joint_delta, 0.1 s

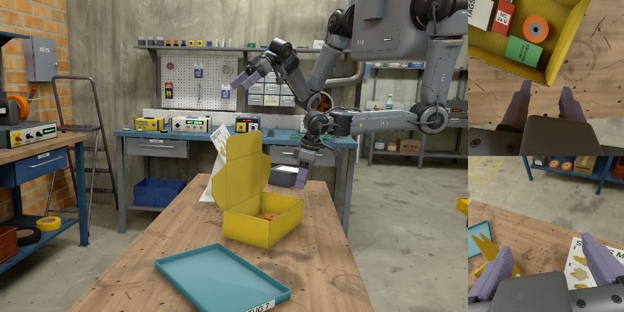R joints 8 22 -23 130 4 -84 27, 525 -180 460, 77 0 -64, 0 -100 0, 94. L joints -7 -4 -21 96 3 -82 -25, 391 58 146, 10 -14 -98, -67 -74 3, 40. Torso joints 713. Base. Camera 1071 1101 482, -38 -90 -20, -93 38 3

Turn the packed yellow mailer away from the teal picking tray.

R499500499500500500500500 L526494478430449558452500 B500500500
